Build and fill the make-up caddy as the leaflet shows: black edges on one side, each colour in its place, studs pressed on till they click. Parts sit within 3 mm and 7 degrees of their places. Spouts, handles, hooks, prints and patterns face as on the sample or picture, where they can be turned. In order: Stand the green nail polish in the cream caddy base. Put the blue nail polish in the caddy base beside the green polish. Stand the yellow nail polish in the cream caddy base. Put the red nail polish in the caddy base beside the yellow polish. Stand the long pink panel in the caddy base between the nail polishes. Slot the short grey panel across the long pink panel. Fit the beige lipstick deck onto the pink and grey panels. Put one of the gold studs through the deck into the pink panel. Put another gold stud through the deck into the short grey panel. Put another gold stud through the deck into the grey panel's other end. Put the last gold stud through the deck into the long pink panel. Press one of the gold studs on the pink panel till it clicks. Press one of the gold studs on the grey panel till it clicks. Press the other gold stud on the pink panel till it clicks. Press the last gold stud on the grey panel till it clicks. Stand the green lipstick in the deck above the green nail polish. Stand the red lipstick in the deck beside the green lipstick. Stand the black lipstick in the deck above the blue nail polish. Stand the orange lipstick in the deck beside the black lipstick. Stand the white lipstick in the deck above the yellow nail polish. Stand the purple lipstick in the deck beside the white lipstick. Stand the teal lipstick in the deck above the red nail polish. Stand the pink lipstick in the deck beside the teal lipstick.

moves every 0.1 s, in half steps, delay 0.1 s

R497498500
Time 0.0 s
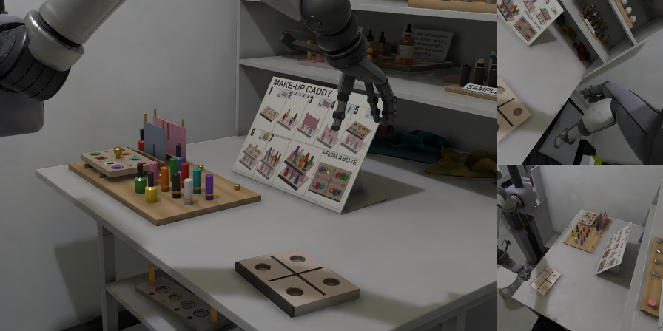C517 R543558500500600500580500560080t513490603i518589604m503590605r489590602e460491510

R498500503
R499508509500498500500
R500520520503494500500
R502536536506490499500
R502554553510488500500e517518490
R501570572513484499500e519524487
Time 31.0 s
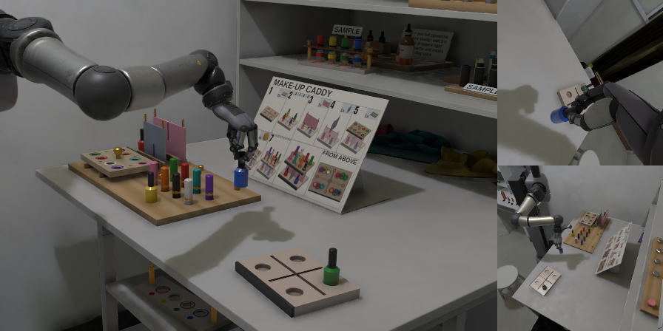C517 R498595562500600501578500438007t513528604i520550605m505547605r492536547e435553515

R553534365498526500500
R551536365500526498500
R551540365500526498500
R551542367500526498500
R551544367498526500500e500508502
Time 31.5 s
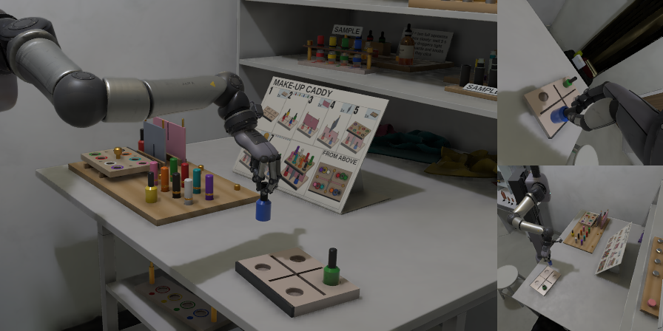C517 R509603535500600501566501425007t513528604i520550605m505547605r492536547e429554511

R551544367498524500500e509510509
R549548373498524500500e519510515
R546552379498524498500e529508522
R539552402500520498500e532510526
R527548434
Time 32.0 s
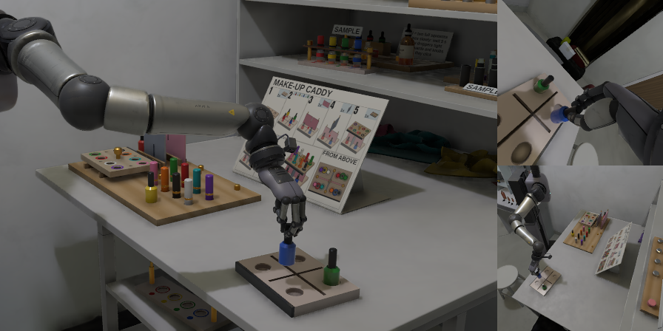C517 R519614509499600500552501415007t513528604i520550605m505547605r492536547e433556514

R514536467
R505522486
R502510498498502498500
hold
R500500502t499509497
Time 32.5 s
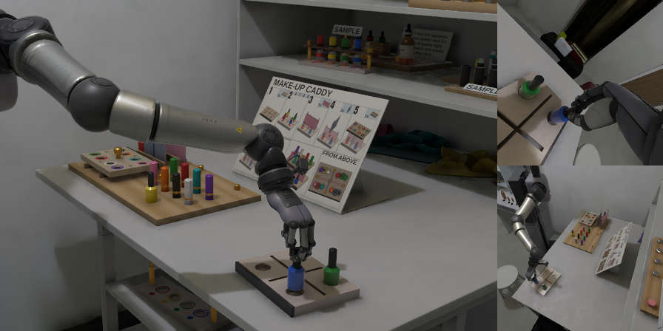C517 R521619504500600500550500413007t513528604i520550605m505547605r492536547e435557516

hold
hold
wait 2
R500498504
R500498506
hold
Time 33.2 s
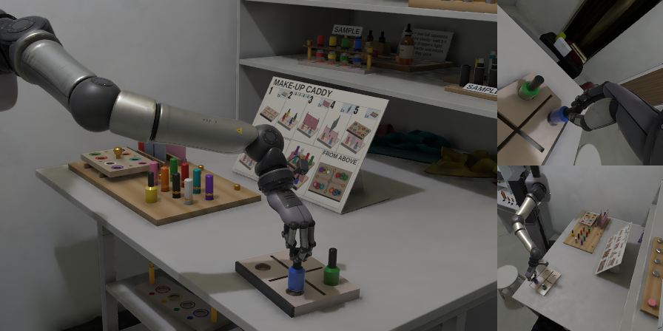C517 R521619504500600500549500413007t512528604i520550605m505547605r492536547e435557516

hold
R498496504
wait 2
R498498502
R496502502
R494508502498500500500
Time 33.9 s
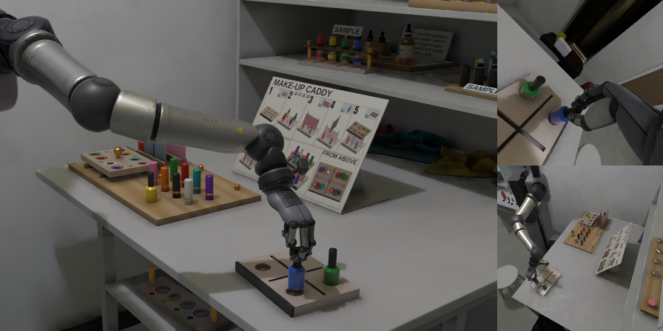C517 R521619505500600500549500413007t512528604i520550605m505547605r492536547e435557516

R494510502
R496512502
R498512502
R498512502
R498512502
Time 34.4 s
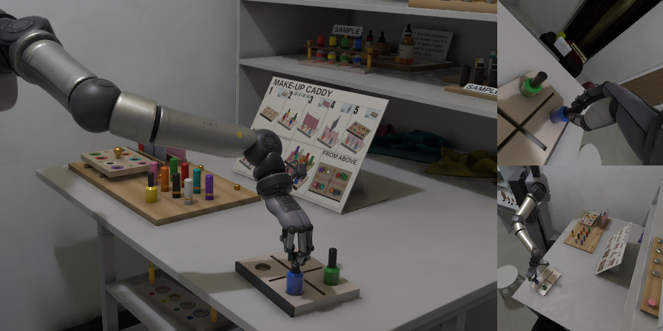C517 R520622505501600499549499413007t512528604i520550605m505547605r492536547e435557516

R498510502
R498506502
hold
hold
hold
Rt500506498i500497499m500497498
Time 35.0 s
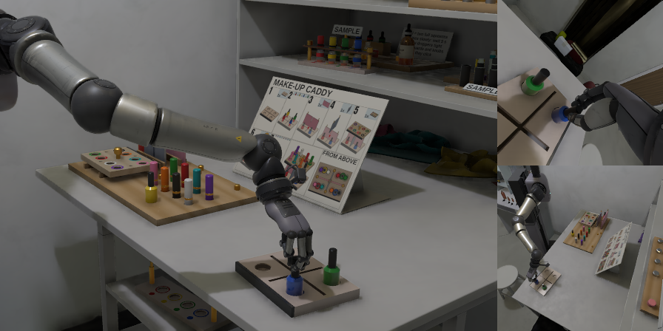C517 R520623505500600499549499413007t512528604i520550605m505547605r492536547e435558516

Rt500501500i500499500m500499500
Rt500499500i500501500m500501500
Rt500498500i500503500m500503500
Rt500497500i500504500m500504500
Rt500495500i500505500m500507500r500500501
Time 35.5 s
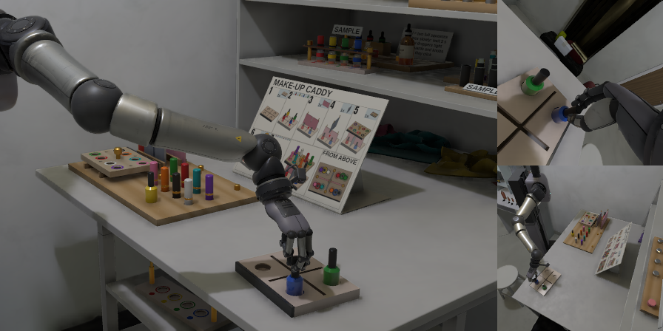C517 R520623505500600499549499413013t512526604i520552605m505550605r492536547e435558516

Rt500497500m500507500r500499504
Rt501498500m500505500r500499505
R500486502t501499500
R500468502r500499505
R496454506500496500500t500497500i500502500m500502500
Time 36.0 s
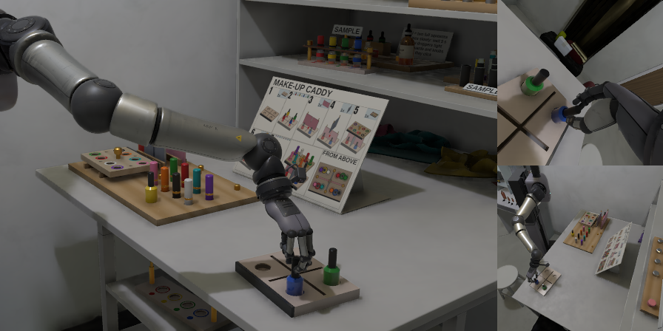C517 R521622505501600499549499413021t513523604i520556605m505557605r492535552e435557516

R489448515500490500500r500499503
R480452531500478500500i500502500
R471456546498466500500r500500501e458498469
R464462560498458500500
R460468565500452500500
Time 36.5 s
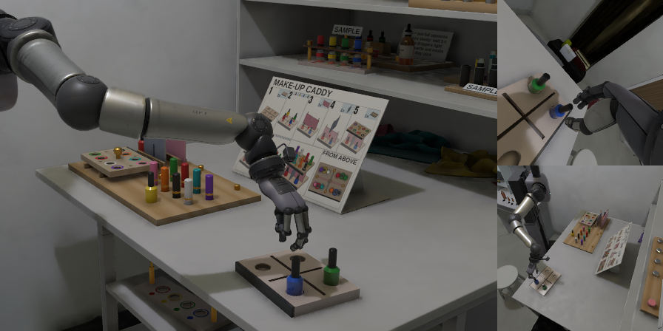C517 R517613511501600499563499422026t512520604i520558605m505559605r492534555e428555511

R457474569500450500500
R457478569500450500500
R457480569500450500500
R457482569502448500500
R457482571502448500500
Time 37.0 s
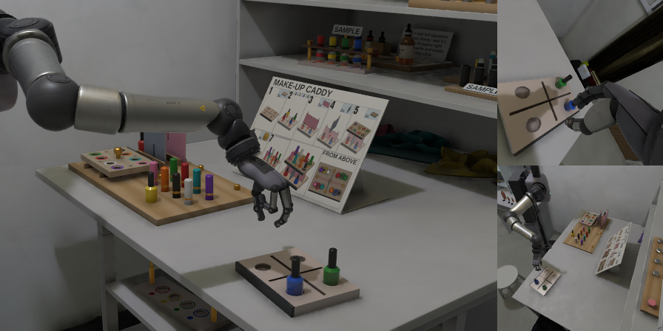C517 R508608524501600499586499449026t512520604i520558605m505559605r492534555e419554505

R455484571500448500500
R455484571500450500500e469494488
R455486569500450502500e469494488
R455486569500450502500
R453488571500450500500
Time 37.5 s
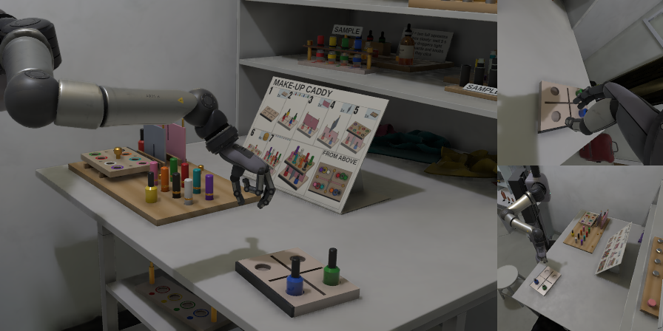C517 R500606538501600499598499482026t512520604i520558605m505559605r492534555e412552502

R453490571500448500500
R453490571500448500500
R453490569500448500500
R453492569500450500500
R453492571502450502500
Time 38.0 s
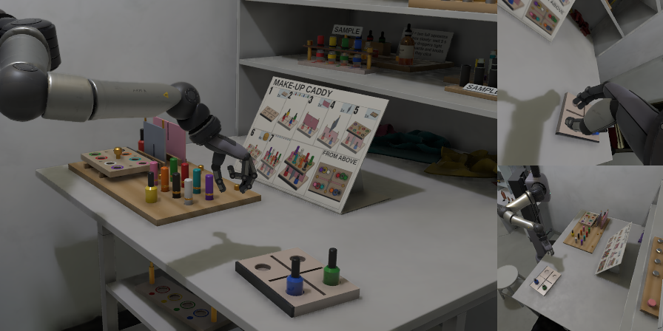C517 R491604551501600499599499515026t512520604i520558605m505559605r492534555e409549501

R451494571502450502500
R451494571502448502500
R451496571500448500500
R451498571500450500500e510488501
R449500571500450500500e514492503
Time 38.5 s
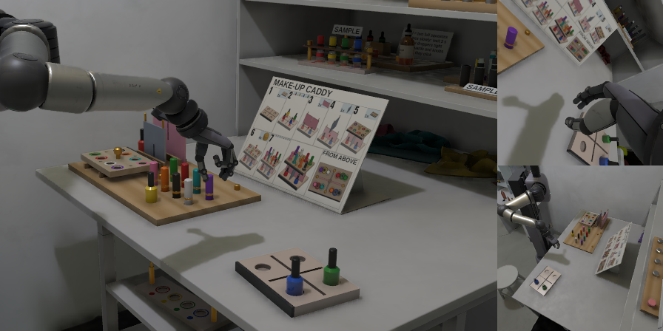C517 R481603566501600500586499551026t512520604i520558605m505559605r492534555e410545501

R449500571500450500500
R449500571500448500500
R449500571500448500500
R449502571500448502500
R449504571500450502500
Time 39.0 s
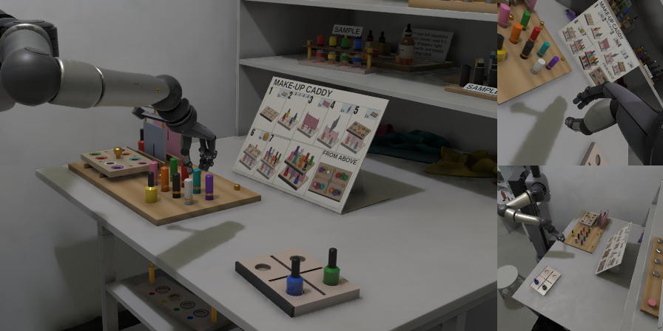C517 R471603580501600500562499578026t512520604i520558605m505559605r492534555e415543502

R447504571500450500500
R447506571500450500500
R445506570500448500500
R445508570500448500500
R445510570500450500500
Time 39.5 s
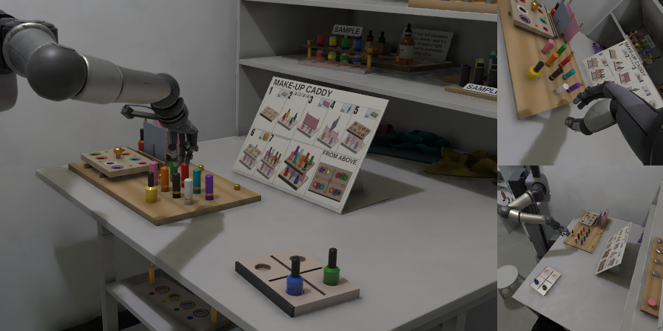C517 R460605594500600500531500595026t512520604i520558605m505559605r492534555e424542506

R445510570500450500500
R445512570500450500500
R445512570500448500500
R445514570500448502500
R447518569500450500500
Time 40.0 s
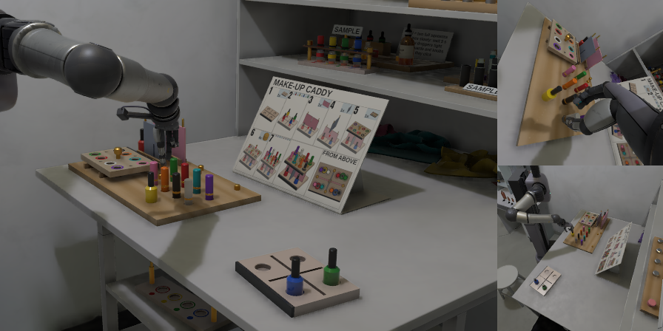C517 R449607608500600500495500600026t512520604i520558605m505559605r492534555e438542515

R450522565500454500500
R458526551500464500500
R472530534500476500500
R485528519
R491520509500494500500
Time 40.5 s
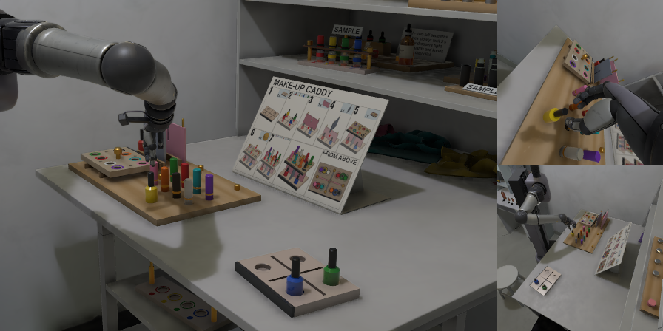C517 R442612617500600500472500596026t512520604i520558605m505559605r492534555e447543525

hold
hold
R498502502
hold
hold
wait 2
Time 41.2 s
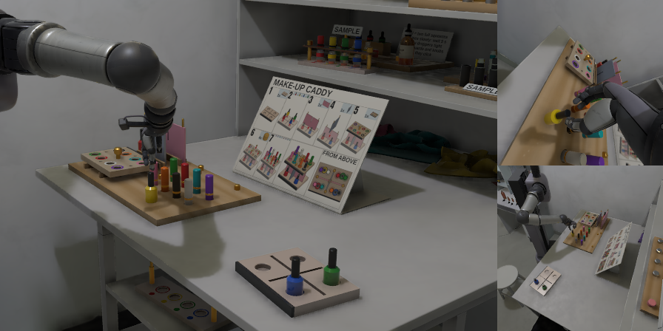C517 R442614618500600500471500596026t512520604i520558605m505559605r492534555e449543528

hold
hold
R498500500
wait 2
R498514500
R498528498t500502500i500498500m500498500
R500540498t501503500
R500540500t500502500i500497500m500497500
R498530500t500504500i500495500m500495500
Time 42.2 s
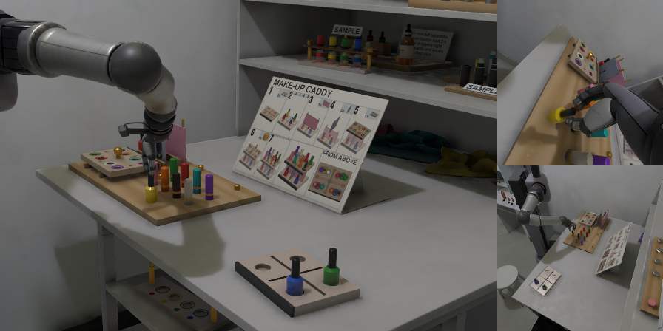C517 R442620617500600500471500596022t513522604i520556605m505557605r492534555e450543529

R498516502m500495500
R498508500t500503500i500495500m500495500
Rt500503500i500495500m500495500
Rt500503500i500495500m500495500
Rt500503500i500495500m500495500
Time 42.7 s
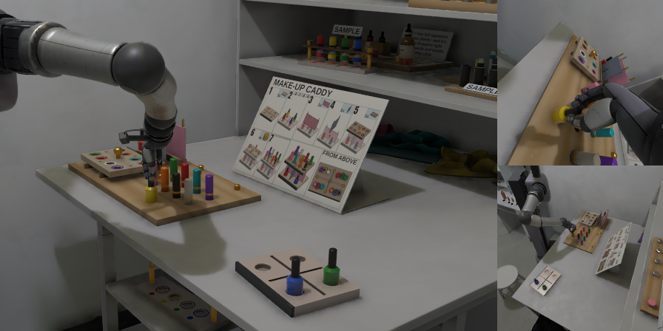C517 R442622617500600500471500596011t513526604i520549605m505550606r492534555e451543530

Rt500499500i500495500m500499500
Rt500503499i499499499m500498499
R500500502t501508498i499498499m500497498r500500498
Rt501511497i499498498m500496498
R500492502t501508498m500497498r500500497
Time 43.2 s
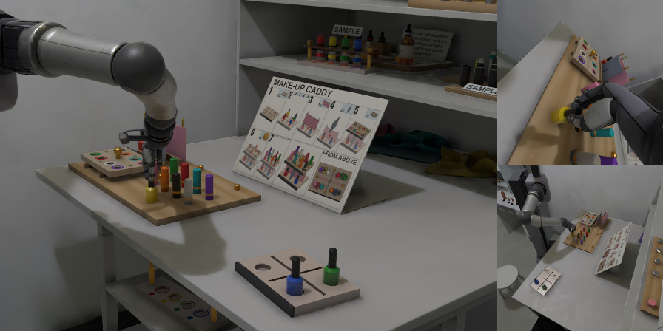C517 R442622617500600500471500596008t513527604i520548605m505548605r492534554e451543530

R500476500500502500500t501508498i499496499m500496498
R509462491500508500500r500500498
R524456476500518500500r500500498
R541458461500530500500r500500498
R554464447500540500500i499495498m500495498r500500498
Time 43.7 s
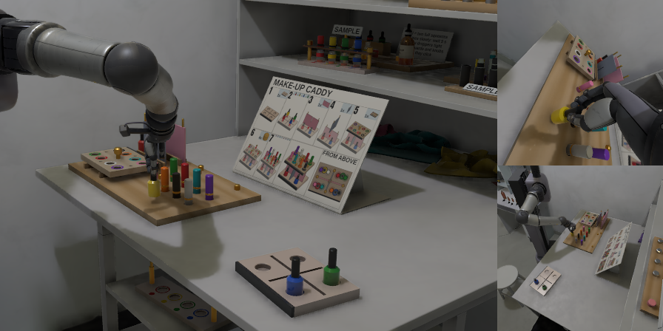C517 R445616614500600500479500598008t513527604i520548606m505548605r492534551e446543524

R562472440500546500500t500508498r500500498
R566476436500548500500r500500498
R566480436500548500500t500509497r500501498
R569482434500548500500t501510497
R569484434498550500500r500501499
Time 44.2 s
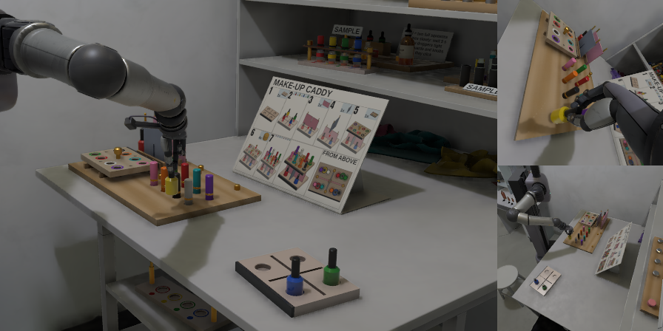C517 R458611601500600500511500599008t513527604i519548605m506548605r492535548e434542512

R569486434498550500500r500501499
R569488434498550500500t501510497
R568488436500550498500
R568490436500550498500
R568492436500548498500t501511497
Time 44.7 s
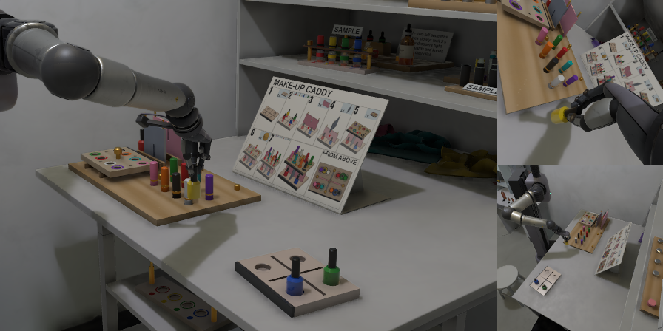C517 R473608588500600500545500589008t513527604i520548605m506548605r492536547e425542507

R568494436500548500500
R569496434500550500500
R569496434500550500500
R569498434498550500500
R568500436498550500500
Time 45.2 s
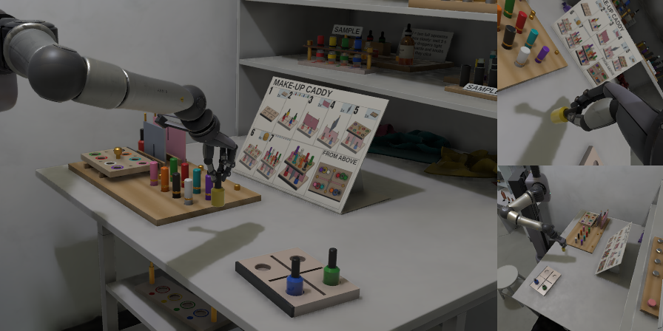C517 R487608574500600500573500569008t513528604i520548605m506548605r492536547e422542505

R568502436498550500500e500514500
R568504436500550498500e506518504
R568504436500548498500e508516505
R568506436500548498500e515514509
R568508436498550500500e519516511
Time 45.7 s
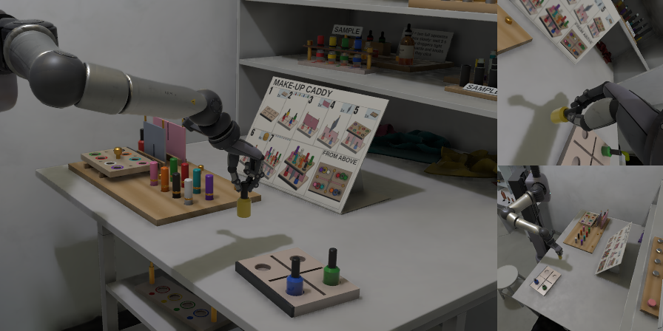C517 R499609562500600500590500543008t513528604i520548605m506548605r492536547e423545506

R568510436498550500500e523514514
R568510436500550500500
R569512434500550500500
R569514434500550498500
R564520438498548498500
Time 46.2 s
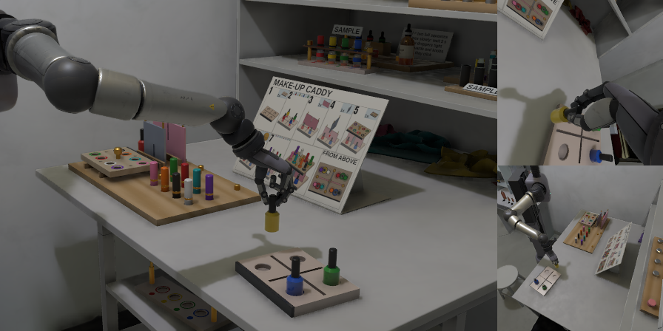C517 R515611547499600501600501506008t513528604i520548605m506548605r492536547e429548509

R560524442498544498500
R549528455498534500500
R532532470498524500500
R517528485
R506518494
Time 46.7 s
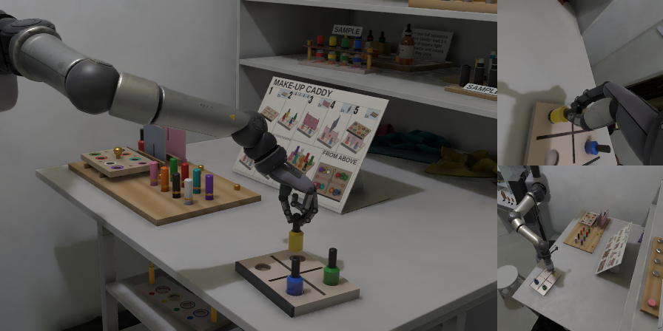C517 R524617539500600500599500484008t513528604i520548605m506548605r492536547e435549513

R502508498
hold
hold
hold
R498500502
R498504504
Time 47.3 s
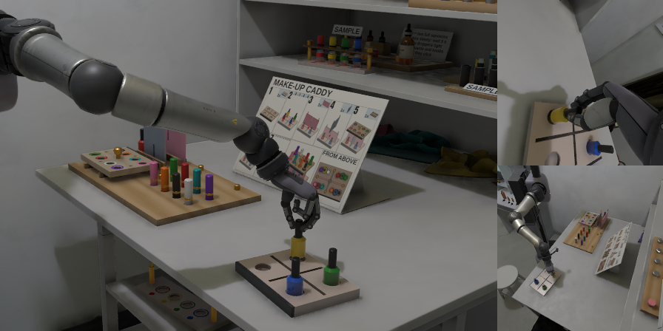C517 R525619538500600500598500482008t513528604i520548605m506548605r492536547e436549515

R500508504
R500510504498500500500
R500512504
R498512504
R498512504
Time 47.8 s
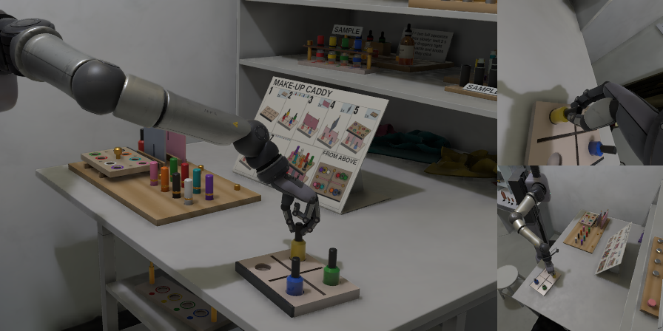C517 R525621538500600499598500482008t513528604i520548605m506548605r492536547e437549515

R498512504
R498510502
R500506502
hold
hold
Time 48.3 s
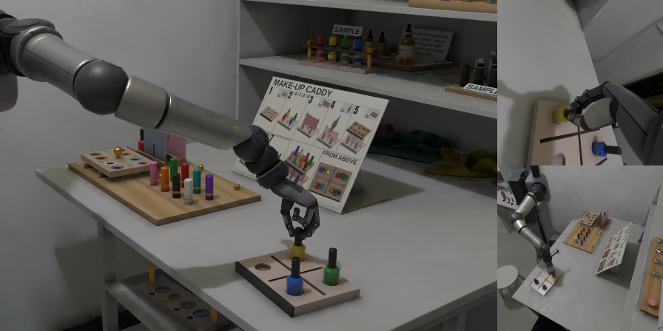C517 R525623539500600499598500483008t513528604i520548605m506548605r492536547e438549516

Rt501510497i500495499m499494498
Rt500505499i500498499m500497499
R498498502t500499500i499500500m501500500
Rt500498500i499502500m500502500
Rt500497500i499503500m500503500
Rt500497500i500504500m500504500
Rt500495500i500507500m500507500r500499502
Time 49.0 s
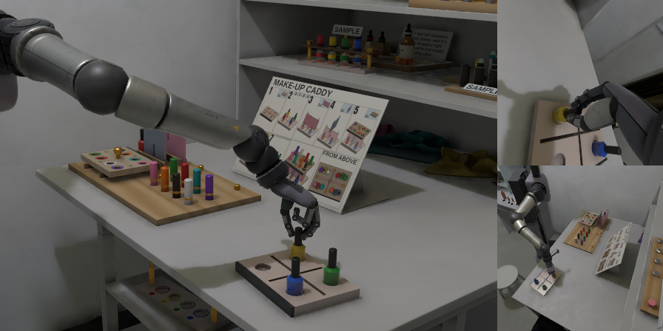C517 R525623539500600499598500482012t513525604i519550606m506550606r492536547e438549516

Rt500498500r500499504
Rt500499500r500499505
Rr500499505
R498486502r500499504
R498468502i501500500r500499503
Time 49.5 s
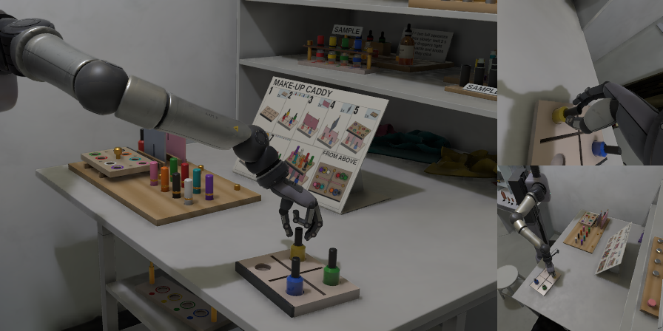C517 R525623539500600499598500482022t512522604i519557606m506557606r492534552e438549516

R493452512500498500500t500498500i501502500m500502500r500500502
R484442527498494500500
R468440554498486500500
R452444585496476500500
R439448608496468500500
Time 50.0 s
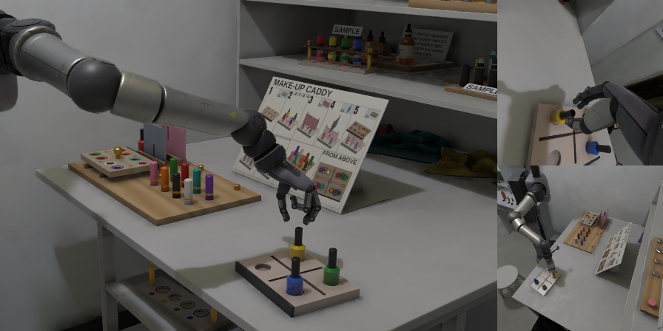C517 R523615542500600499599500485025t512521604i520559606m506559606r492534555e435548514

R432454622496464502500
R427456627496464502500
R427460627496464500500
R425462629496464500500
R427462629498464500500
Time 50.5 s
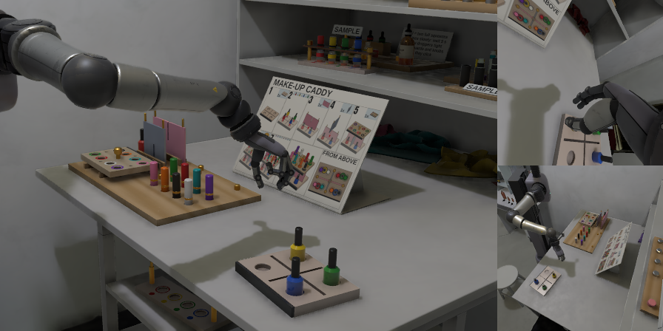C517 R508605568501600495599500511026t512520604i520559606m506559606r492534555e434546513

R425464629496462500500
R425468629496462500500
R425472629496462500500
R425474629496462500500
R425476629498462500500
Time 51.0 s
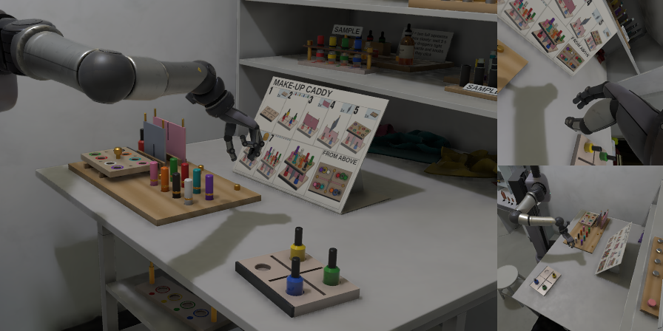C517 R494598594503600493593500537026t512520604i520559606m506559606r492534555e442545520

R423478631498462498500
R423478629498462498500
R423480631496462498500
R423480629496462498500
R423484631496462498500
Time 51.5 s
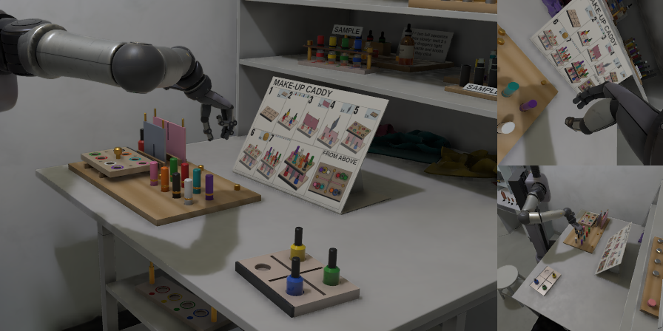C517 R479594620506599492580500560026t512520604i520559606m506559606r492534555e454542536

R423486629498462498500
R423490631498462498500
R423492631498462498500
R423494631498462496500
R423496629498462496500
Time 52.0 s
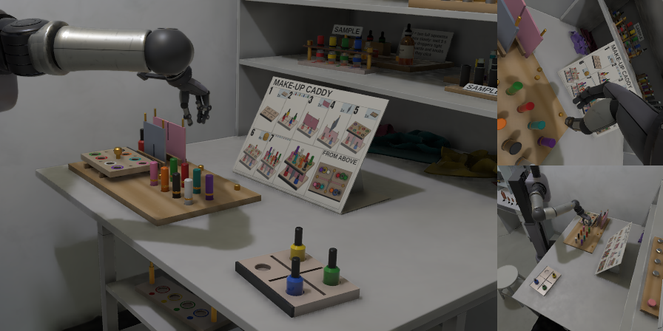C517 R464592646510599492562501579026t512520604i520559606m506559606r492534555e462537561

R423496629498462496500
R423498629498462496500e489490628
R421500629500462498500e482496623
R423502629500462496500e472502624
R421506629500462496500e464504620
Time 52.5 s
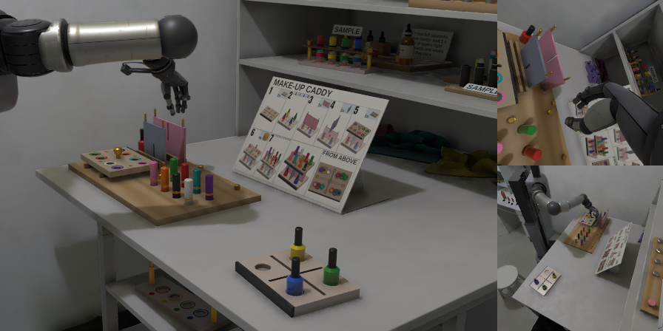C517 R449592673514599493539501592026t512520604i520559606m506559606r492534555e460535587

R421510629500462496500
R421512629500462496500
R423514629500462496500
R423514627500462496500e426520609
R425520625502464496500e419530603
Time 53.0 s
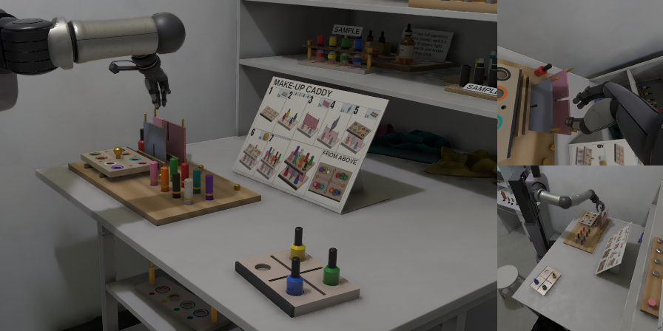C517 R434594699518598497513501599026t512520604i520559606m506559606r492534555e448536611

R428528621502464496500e409538596
R435550608502468496500
R448576585502474498500
R464588558502482498500
R482584531
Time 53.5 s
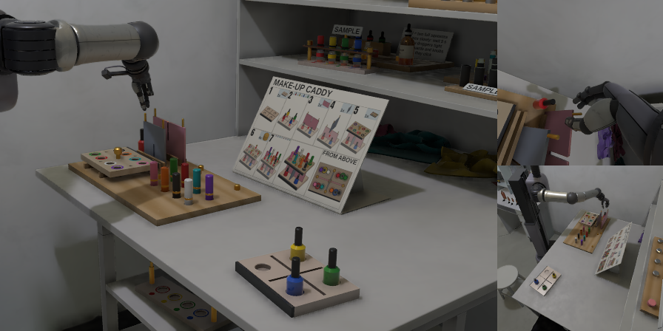C517 R421604721520598501491501600026t512520604i520559606m506559606r492534555e430546627

R493562514
R498536504
R498516500
hold
R500502498
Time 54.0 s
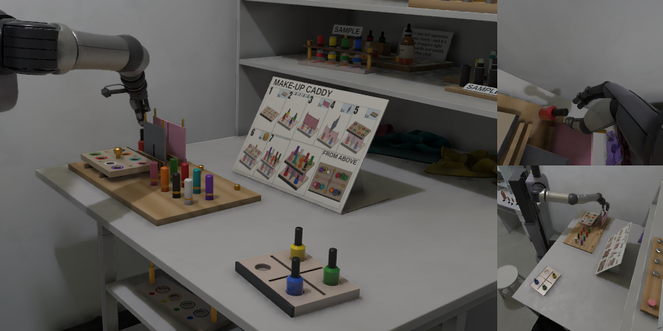C517 R420614724521598502488500599026t512520604i520559606m506559606r492534555e426551629

hold
hold
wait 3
R498498498
R498496496
hold
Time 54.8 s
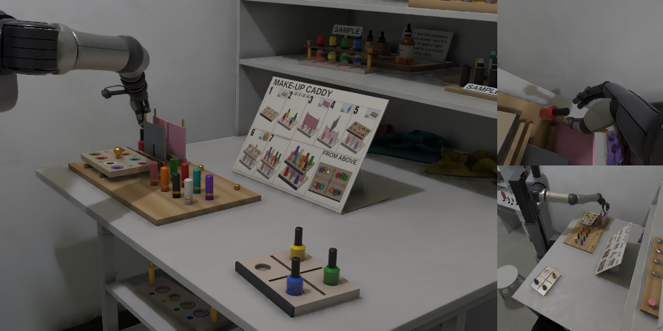C517 R420614724520598502488500599026t512520604i520559606m506559606r492534555e426551629

hold
hold
hold
R496514498
R496528498t500501500i500498500m500498500
R496538498t501506499i499496499m500496499
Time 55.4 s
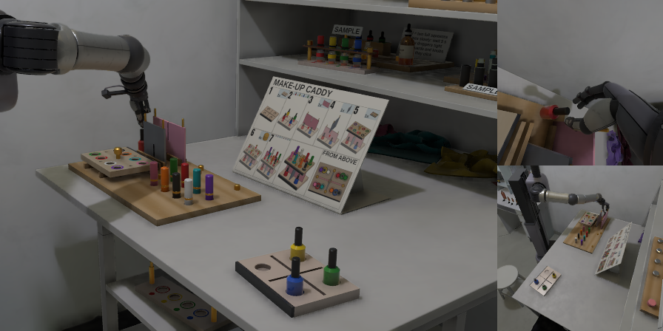C517 R420616724520598502488500599026t512520604i520559606m506559606r492534555e426552629

R498538500t500504500i500496500m500496500
R498528500t500504500i500494500m500494500
R498518498t500503500m500495500
Ri500494500m500494500
R498502498t500503501i500494500m500494500
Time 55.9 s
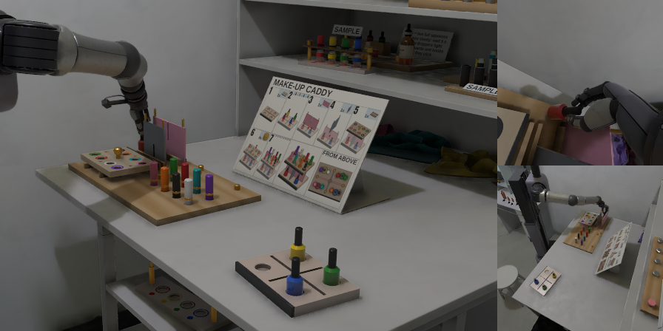C517 R420622724521598502488500599013t513526604i520551606m506551606r492534555e424555630

Rt500503501i500494500m500494500
Rt500499500m500499499
R498500500t500505498i499498499m499498498
Rt501510496i499497498m499497497r500500498
Rt501512496m499496498
